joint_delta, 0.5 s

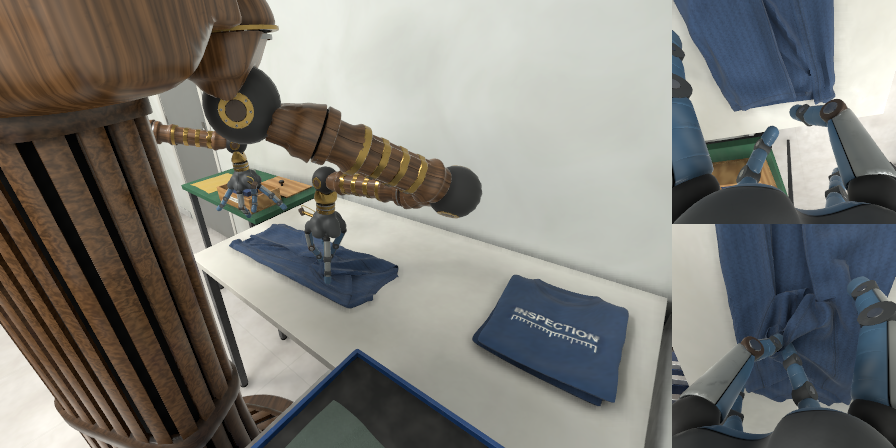R joints 68 64 -118 126 56 -81 133, 449 -203 66, -3 9 -100, 39 -92 -9, 0, tips 0 -11 181, 116 0 177, 0 6 182, -116 0 177. L joints 45 79 -108 105 75 -75 72, 633 186 129, 0 0 -100, -99 -15 0, 30, tips 0 25 179, 145 0 158, 0 -25 179, -140 0 163. Torso joints 445. Base. Camera -422 -579 694, 83 31 -47, 31 -95 -8

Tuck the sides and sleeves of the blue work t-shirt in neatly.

R518509482506533526421500t500529481i500500500m499461472r500500500 L500500500500500500500501t500501500i500500500m500500500r494500494 B500500500
